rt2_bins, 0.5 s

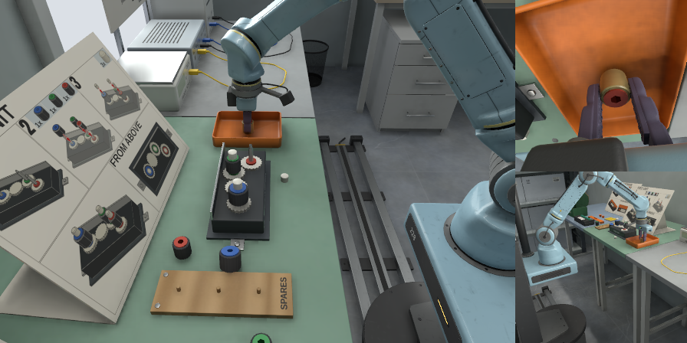R 552 -243 32, 1 0 -100, 0 -100 0, 26. Camera 499 474 491, 3 -77 -64, -100 -3 -1

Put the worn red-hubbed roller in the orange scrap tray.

0 128 128 128 128 128 128 118
